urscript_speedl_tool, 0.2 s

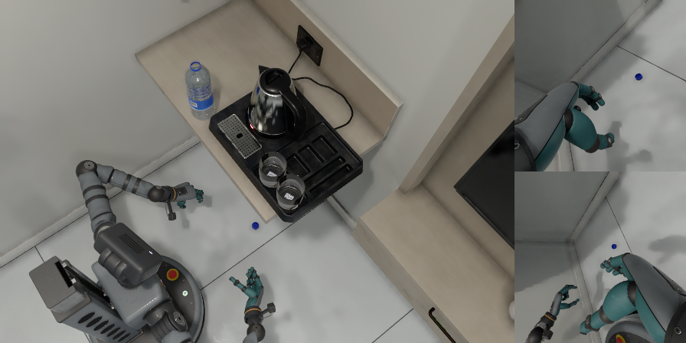R -45 1806 424, -60 0 80, 58 69 44, 96, tips 15 -12 123, 21 106 124, 4 107 126, -13 107 122, -28 105 102. L -262 1924 750, 5 100 2, -89 5 -45, 52, tips 15 -13 124, 24 -81 126, 6 -80 126, -10 -40 66, -21 -39 60. Camera 2193, 0 91 42, 100 0 0

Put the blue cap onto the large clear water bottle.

speedl(in_tool([-0.068, 0.068, 0.002, 0.00, 0.00, 0.00]), a=5) # right
rq_move(0) # right
set_thumb([0.000, 0.000, 0.000]) # right
set_index([0.000, 0.000, 0.000]) # right
set_middle([0.000, 0.000, 0.000]) # right
set_ring([0.000, 0.000, 0.000]) # right
set_little([0.000, 0.000, 0.000]) # right
speedl(in_tool([0.002, 0.003, 0.096, 0.00, 0.00, 0.00]), a=5) # left
rq_move(116) # left
set_thumb([0.000, 0.000, 0.000]) # left
set_index([0.000, 0.000, 0.000]) # left
set_middle([0.000, 0.000, 0.000]) # left
set_ring([0.000, 0.000, 0.000]) # left
set_little([0.000, 0.000, 0.000]) # left
